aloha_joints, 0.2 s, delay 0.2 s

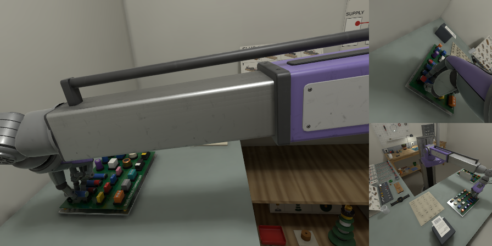R joints -18 86 283 -37 -90 96, 816 131 46, 0 0 -100, 23 -97 0, 9, tips 15 38 123, 24 62 122, 6 61 123, -8 29 64, -17 31 56. Torso joints 649. Base. Camera 380 432 376, 37 -85 -38, -93 -36 -10
[-0.314, 1.504, 0.283, -0.643, -1.563, 1.675, 0.10, 0.015, 0.038, 0.123, 0.024, 0.062, 0.122, 0.006, 0.061, 0.123, -0.008, 0.029, 0.064, -0.017, 0.031, 0.056, 0.649, 0.000, 0.000, 0.000]

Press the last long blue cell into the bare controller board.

[-0.312, 1.505, 0.283, -0.643, -1.562, 1.673, 0.00, 0.014, 0.050, 0.118, 0.023, 0.059, 0.122, 0.006, 0.053, 0.119, -0.008, 0.029, 0.063, -0.017, 0.031, 0.057, 0.649, 0.000, 0.000, 0.000]
